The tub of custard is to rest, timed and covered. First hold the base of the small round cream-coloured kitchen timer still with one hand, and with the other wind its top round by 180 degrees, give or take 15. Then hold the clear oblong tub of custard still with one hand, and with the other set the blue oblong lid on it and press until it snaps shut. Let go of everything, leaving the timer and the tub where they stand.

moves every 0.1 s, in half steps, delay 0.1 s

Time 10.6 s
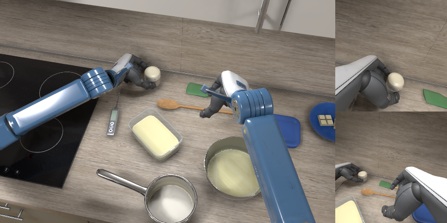C554 R529718414460590516534498594041t522524677i522610678m509562605r486557594l470555585e558673264 L481749466569572511518498402034t521471676i521395678m509436589r486440580l469441572e345727378

L537480466500534500500
L537490466500536500500
L535492468500536500500
L535492468500536498500
L535492468500536498500e512444537
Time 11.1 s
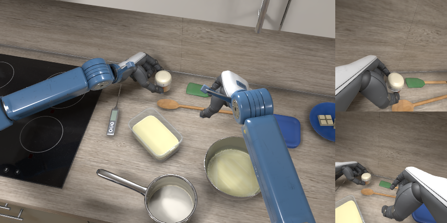C554 R529718414460590516534498594041t522524677i522610678m509562605r486557594l470555585e558673264 L491745457568572489487498401034t521471676i521395678m509436589r485439579l469441572e343713386

L535492468500536498500e516446537
L535492468500534500500e525460534
L535492468500534500500e535482527
L537492468500534498500e544506520
L541492466500534498500
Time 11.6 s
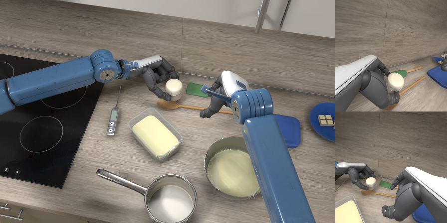C554 R529717414460590516534498594041t522524677i522610678m509562605r486557594l470555585e558673264 L501744447561572467454498411034t521471676i521395678m509436589r485439579l469441572e347701394

L546496461500534498500
L550496457500536498500
L550496457500536500500
L550496457502534500500
R500498496 L550496457502534498500
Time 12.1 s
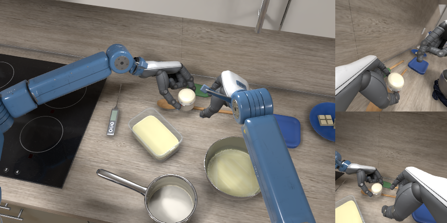C554 R529718414460590516534498594041t522524677i522610678m509562605r486557594l470555585e558673264 L514744436547572448427498431034t521471676i521395678m509436589r485439579l469441572e363710397

R498504498 L550500455500534500500
R498512500e491494511 L550506457500532500500
R500520504e489488515 L542520462500526500500
R503526506 L531532471500518500500
R501530506 L516532482
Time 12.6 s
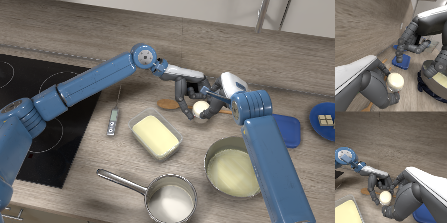C554 R529721415460590516533498594041t522524677i522610678m509562605r486557594l470555585e557672265 L526747424529572437410498457034t521471676i521395678m509436589r485439579l469441572e384719398

R500528504 L503522492
R500524504 L498514496
R498520502 L498508498
R498514500 L500504498
R502508498 L500502498
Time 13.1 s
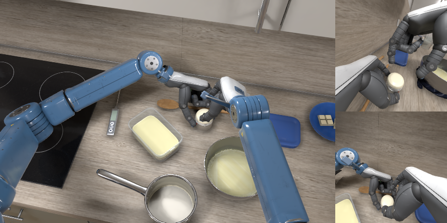C554 R529728417460590516533498594041t522524677i522610678m509562605r486557594l470555585e555675267 L528753422527572436408498460034t521471676i521395678m509436589r485439579l469441572e388722396

hold
R500498498 Lt504470493
hold
hold
hold
